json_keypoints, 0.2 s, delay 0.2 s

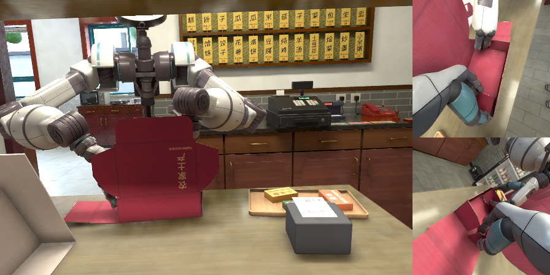R 762 -103 47, 36 5 -93, -13 99 0, 0, tips 18 46 152, 32 65 155, 5 65 152. L 716 108 74, -36 33 -87, -55 68 49, 57, tips 22 -19 153, 30 -96 155, 6 -97 155. Base. Camera 1620 1 386, -96 18 -19, 19 98 -4
{"right": {"points": [717.8, -109.3, 158.6, 762.9, -112.9, 46.9, 760.2, -93.1, 47.0], "thumb": [17.5, 46.0, 152.2], "index": [32.3, 65.3, 154.7], "middle": [5.5, 64.5, 152.4]}, "left": {"points": [758.7, 67.7, 178.9, 694.6, 133.8, 92.9, 737.3, 81.8, 55.5], "thumb": [21.6, -19.3, 153.3], "index": [30.0, -96.1, 154.6], "middle": [5.9, -97.2, 154.7]}, "base": [0.0, 0.0, 0.000]}

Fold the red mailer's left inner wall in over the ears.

{"right": {"points": [710.5, -107.7, 187.9, 754.7, -112.5, 75.9, 751.7, -90.4, 75.9], "thumb": [18.7, 43.0, 152.6], "index": [34.7, 68.0, 155.0], "middle": [5.6, 67.0, 152.4]}, "left": {"points": [759.1, 69.2, 175.3, 694.7, 134.9, 89.1, 737.6, 82.8, 51.9], "thumb": [21.5, -20.1, 153.5], "index": [30.2, -95.9, 154.6], "middle": [5.9, -97.2, 155.5]}}
